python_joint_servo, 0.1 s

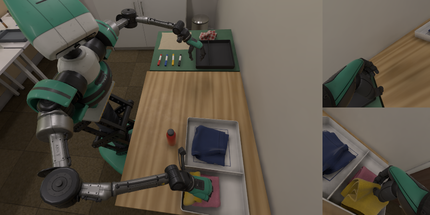R joints 92 64 -104 86 69 -39 34, 600 -368 102, -1 0 -100, 100 0 -1, 4, tips 11 40 122, 21 57 125, 4 60 125, -13 55 122, -28 56 109. L joints 56 78 -54 100 74 -46 23, 556 371 176, 7 -14 -99, -100 4 -7, 39, tips 15 -20 124, 21 -74 125, 4 -74 126, -13 -75 122, -27 -76 110. Torso joints 251. Base. Camera 530 -493 876, -17 55 -82, 98 15 -10
right.servo_j([1.605, 1.118, -1.810, 1.493, 1.198, -0.684, 0.591])
right.gripper.move(0.004)
right.move_thumb(0.011, 0.040, 0.122)
right.move_index(0.021, 0.057, 0.125)
right.move_middle(0.004, 0.060, 0.125)
right.move_ring(-0.013, 0.055, 0.122)
right.move_little(-0.028, 0.056, 0.109)
left.servo_j([0.977, 1.353, -0.938, 1.742, 1.292, -0.808, 0.397])
left.gripper.move(0.039)
left.move_thumb(0.015, -0.020, 0.124)
left.move_index(0.021, -0.074, 0.125)
left.move_middle(0.004, -0.074, 0.126)
left.move_ring(-0.013, -0.075, 0.122)
left.move_little(-0.027, -0.076, 0.110)
torso.move(0.251)
base.move(0.000, 0.000, 0.000)

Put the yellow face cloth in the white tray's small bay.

right.servo_j([1.597, 1.057, -1.824, 1.406, 1.227, -0.653, 0.569])
right.gripper.move(0.000)
right.move_thumb(0.017, 0.051, 0.118)
right.move_index(0.021, 0.051, 0.122)
right.move_middle(0.004, 0.055, 0.123)
right.move_ring(-0.013, 0.054, 0.122)
left.servo_j([0.978, 1.354, -0.937, 1.742, 1.293, -0.808, 0.397])
left.move_thumb(0.015, -0.019, 0.124)
left.move_index(0.021, -0.073, 0.125)
left.move_middle(0.004, -0.073, 0.125)
left.move_ring(-0.013, -0.074, 0.122)
left.move_little(-0.027, -0.076, 0.109)
